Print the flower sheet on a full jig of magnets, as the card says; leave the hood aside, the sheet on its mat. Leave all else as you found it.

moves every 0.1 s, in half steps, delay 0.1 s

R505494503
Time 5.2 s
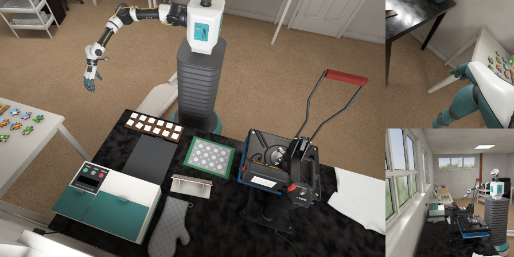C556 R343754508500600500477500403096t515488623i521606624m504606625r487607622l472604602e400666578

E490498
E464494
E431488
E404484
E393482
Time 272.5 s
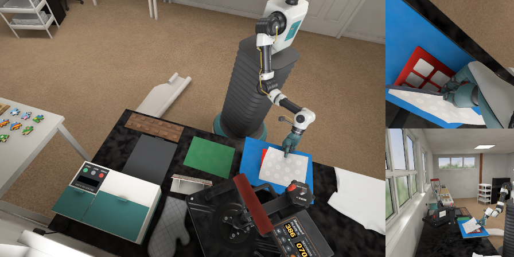C556 R638744373471538412511593536000t513540625i524548625m506553626r490541561l479540555e625715476

Rt502493499i500512501m500508499r500501503l500499504
Rt501491499i500509499m500508499r500501503
Ri499507499r500500502
Rt500497500m500502500
Ri500502500r500499501
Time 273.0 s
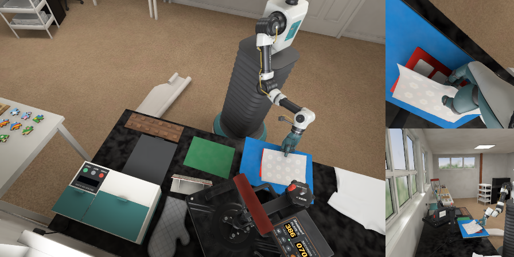C556 R638745373471537412511593536014t515532624i524561625m506561625r490541565l478539559e625715477

hold
Rr500499501
hold
hold
R505496516
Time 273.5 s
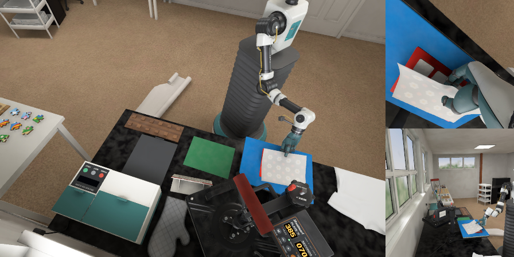C556 R638744373471537412511593536014t515532624i524561625m506562625r490540566l478539559e625715477

R509494532
R516494549
R520492559
R520476559
R516456551
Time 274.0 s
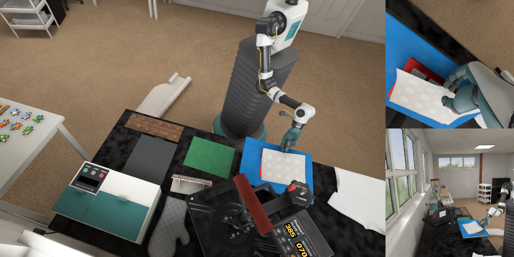C556 R642742385471537412511593536014t515532624i524561625m506562625r490540566l478539559e626719486

R509436534
R505426520
R504432510
R502452508
R502472506
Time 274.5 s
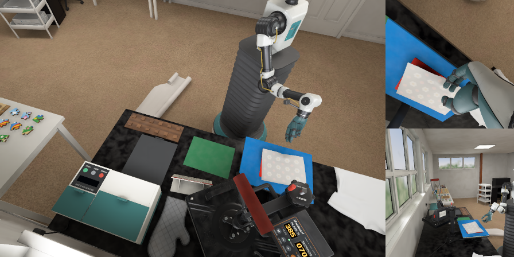C556 R644728390471538412511593536014t515532624i524561625m506562625r490540566l478539559e630718486

hold
hold
hold
R500496502498506494500
R502496502498514490500
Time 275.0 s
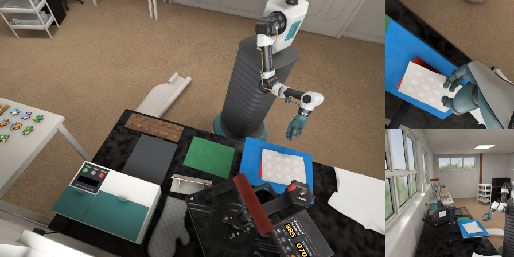C556 R644726390470538412513593535014t515532624i524561625m506562625r490540566l478539559e631718486

R502496500495522484500
R502496500493526480500
R502496498493530478500
R502494498493530478500
R500494496493530478500
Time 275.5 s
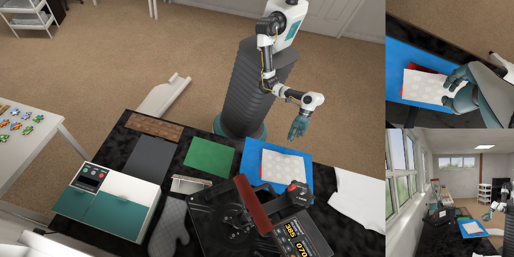C556 R644726389457539419536590525014t515532624i524561625m506562625r490540566l478539559e631717484

R500494494493530476500
R500494492493530476500
R498496492493530478500
R498496490493532478500
R498496490493530478500
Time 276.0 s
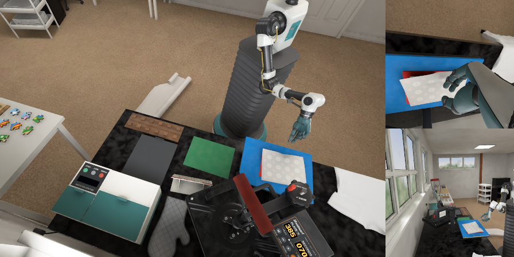C556 R642726387444545430558581506014t515532624i524561625m506562625r490540566l478539559e630716480

R498494490493530478500
R496494488493530478500
R495494486493530478500
R495496486493530478500
R497496486493530478500
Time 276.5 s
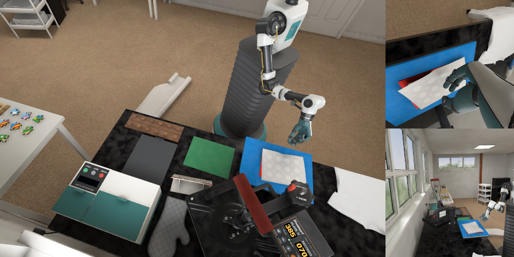C556 R641726384436553444571569484014t515532624i524561625m506562625r490540566l478539559e628714476

R495496486493532478500
R495496486493532478500
R495496484493530478500
R495494482493530476500
R493496482493530476500
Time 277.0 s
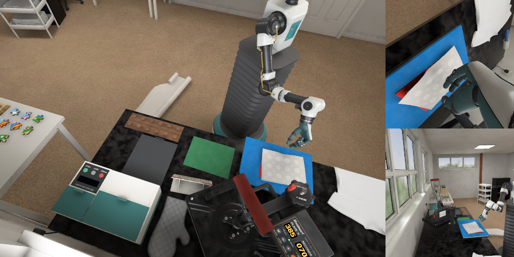C556 R640727379434563459575552460014t515532624i524561625m506562625r490540566l478539559e625712472

R493496482493530478500
R493496482495530478500
R495496482495532478500
R495498482493530478500
R493498480493530478500
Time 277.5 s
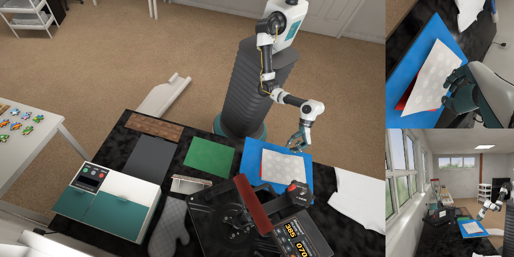C556 R638727374439574473570535437014t515532624i524561625m506562625r490540566l478539559e623709468

R491498480495530478500
R493498480495532478500
R493498480495532478500
R493498480495530478500
R493500478495530478500
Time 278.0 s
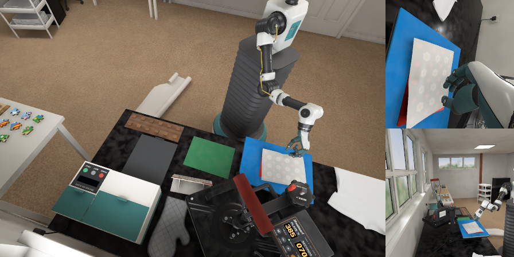C556 R637728369449585486555520419014t515532624i524561625m506562625r490540566l478539559e621706464

R493500480495530478500
R493500480495532478500
R493502480495532478500
R491502480495530478500
R491504482495530478500
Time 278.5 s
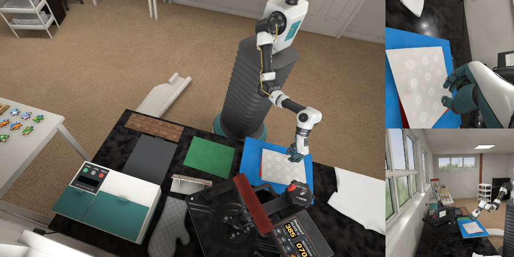C556 R635730364462592495535509407014t515532624i524561625m506562625r490540566l478539559e620704461

R493504482495532478500
R495504482495532478500
R493506484495530478500
R494508488497530478500
R494510490497532478500
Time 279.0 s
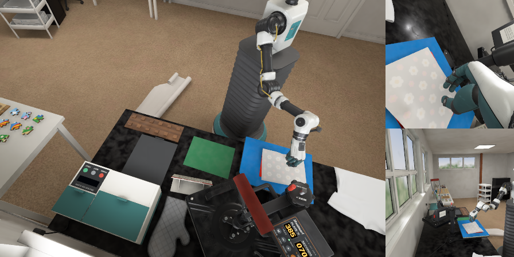C556 R634732359481598499508501400014t515532624i524561625m506562625r490540566l478539559e619701459

R496512492497532478500
R496512494497530478500
R498510498499524482500
R498508500500518488500
R500502502500510494500
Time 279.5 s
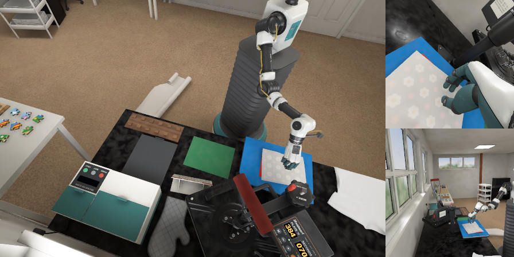C556 R634737357499600501482501402014t515532624i524561625m506562625r490540566l478539559e618701458

hold
hold
hold
Rt500492502i500511502m500504501r500500501
Rt498470502i501534499m500523501r500499512l501499507
Rt498452495i499554490m499548495r497523541l500506528
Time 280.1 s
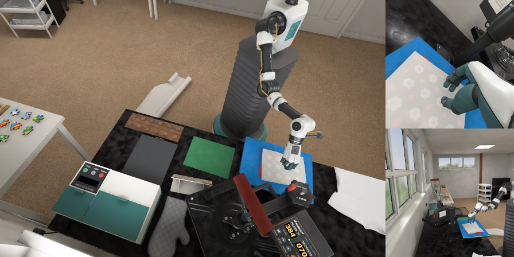C556 R634737357500600501480501402034t515522626i525575627m506569626r490539569l479539561e618701458

Rt500444483i497553482m498558485r495565545l495540544
Rt500460481i496533485m498540485r496583525l489580521
Rt500478485i498516489r500562501l491577494
Rt501492493m499509493r503527492
Rr502513493l500514488
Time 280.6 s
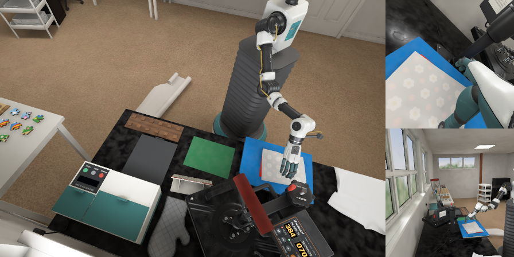C556 R634737357500600501480501402096t514464607i521629608m504626611r487623609l469621588e618701458

R500498504t501503503i500494505m500495505r501498503l502497504
R500502504t500512509i500488510m500489510r500492508l503492509
R500510504t500512509m500489509r500489509l502490510
R502518504t500511507i500490507m500495504r500496504l501495505
R504524504500502500500t500506504i500495503m500495503r500496502l500496503
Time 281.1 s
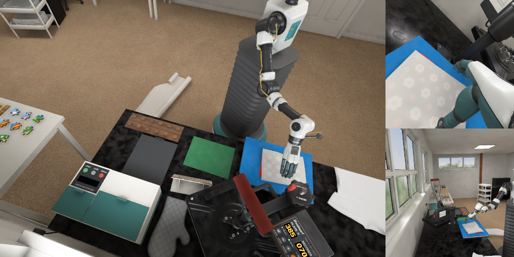C556 R634739357500600501480501402096t515476616i521617617m504618618r488617616l472614595e618701458

R504526504i500498501m500499501
R502526506t500499500i500497501m500497501
R502528506t500494496i500499501m500499501
R502526504t500499500
R502522504t500509503i500499500m500498500
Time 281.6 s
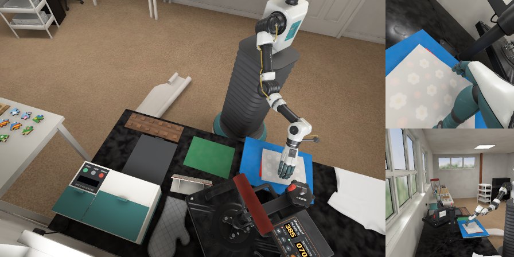C556 R635746357500600501480501402096t515476617i521614619m504615620r488615617l473609599e619702459

R502516504t500522507i499492502m500494501
R502512504t500501500i500501500m500500501
R500508504t500502500i500499501m500499501
Rt500490497i500504499m500503500
R500500504
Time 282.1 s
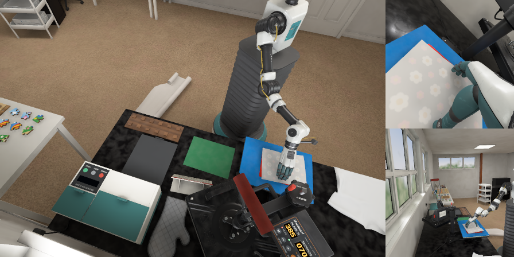C556 R635751357500600501480501402096t515485620i521611620m504613622r488615617l473609599e619702459

R500498504498502500500m500502499
R498498504498504500500
R496496504500508500500
R496496506500510500500
R496496506500510500500l499504497
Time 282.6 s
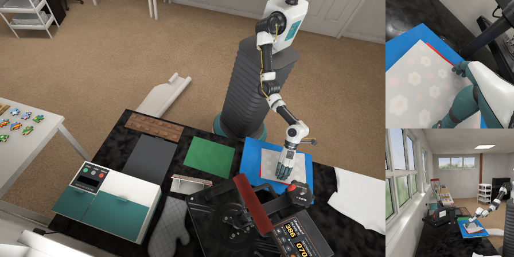C556 R634751358500600501475501403096t515480619i521613620m504615621r488615617l473609599e620703460

R496496508500508500500
R496496506500508500500l499503498
R498496506500506500500l500501499
R498496504
hold
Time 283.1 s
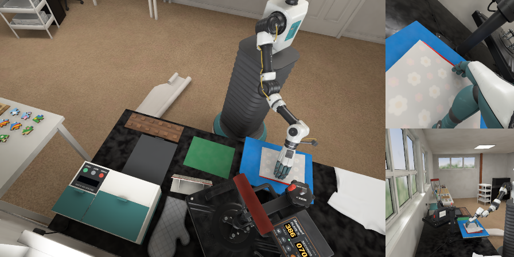C556 R633751359500600501469501405096t515480619i521613620m504615620r488615617l472612597e620703460

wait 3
Rm500499501
hold
R500496500
R498496496
R498496494
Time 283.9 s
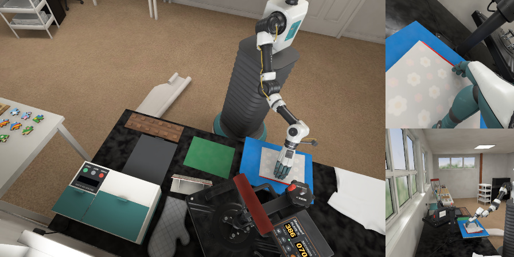C556 R633751358500600500469500405096t515480619i521613620m504614621r488615617l472612597e620702460

R498498496m499500500
R500496498
R500496502
Rm500500499
hold
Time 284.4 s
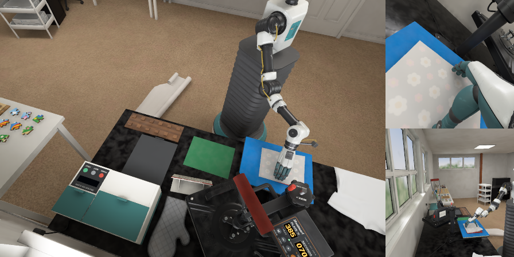C556 R633751357500600501469501405096t515480619i521613620m503614621r488615617l472612597e620701459

hold
R500496502
hold
R500492502
R500488504
R500484504
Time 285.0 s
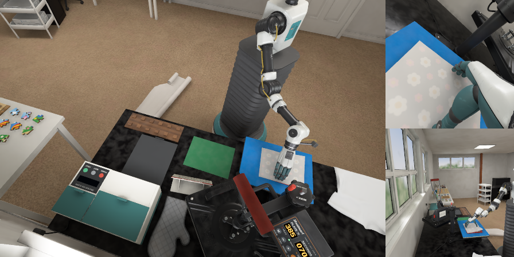C556 R633751357500600501469501405096t515480619i521613620m504614620r488615617l472612597e620701459

R500482504
R500474502
R502464502
R502446502
R500434504
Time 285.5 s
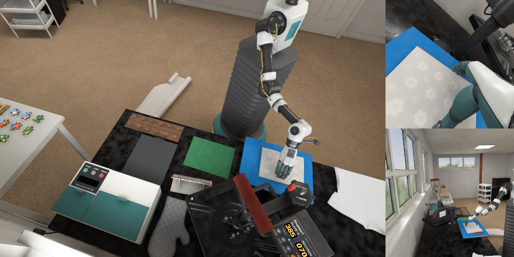C556 R633744357500600501469501405096t515480619i521613620m504614620r488615617l472612597e620701458

R498426502
R500430504
R500440502
R500458504
R500476502
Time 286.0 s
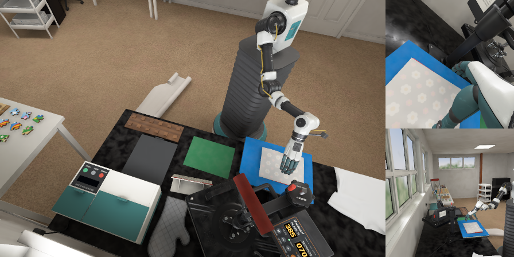C556 R633729357500600501469501405096t515480619i521613620m504614620r488615617l472612597e619699456

hold
hold
R500496504t500501500l500498501
R494488500496494500500t500513506i500490506m500489505r500489505l500490507
R488478492494484498500t500512506l500489507
R477466487490474496500t500511504i500487504m500490503r500490504l500490506
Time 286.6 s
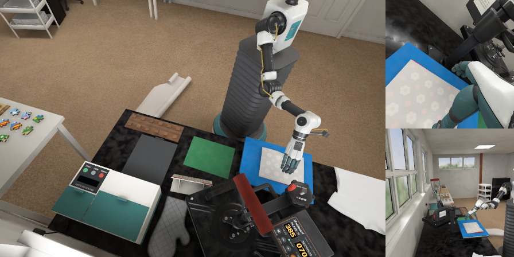C556 R632727357500600500471500404096t515483620i521612621m504612622r488612618l472609599e618699456

R473458483486468495500t500510501i500487501m500490501r500490501l500493504
R469454483484466495500t500512501i500491500m500487501r500487500l500497502
R471452483484466497500t500503500i500493499m500487501r500488500l500498501
R471452485484464497500t500500499i500491499m500488500r499488500l501491503
R471450485482464497500t500509500i500490500m500488500r499488500l501491503
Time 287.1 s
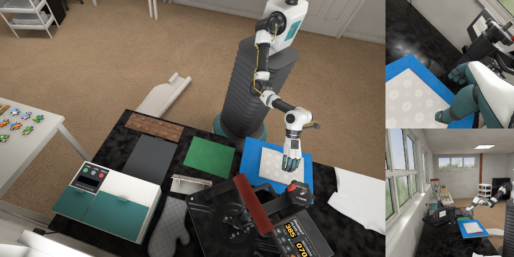C556 R626718351505599489497489401076t515501625i521592626m504592626r488592621l472598606e604698455

R470450487482464497500t500511500i500489500m500489500r500489500l500491502
R472450489482466495500t500512500i500495500m500495500r500495500l500492501
R472450493482466495500t500510500i500495500m500497500r500497500l500494500
R470448493480466497500t500503500m500497500l500494500
R470448495480466497500t501513499i500490499m500494499
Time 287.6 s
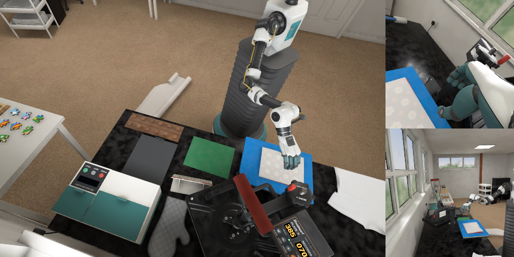C556 R618705347514596475530472409050t515514625i521579626m504578626r487579622l473583609e583691454

R472450495480468497500t500503500i500498500m500499500
R478456499484474497500t500501500i500502500m500502500
R484468501488482496500
R492480502492490498500t500498500
hold
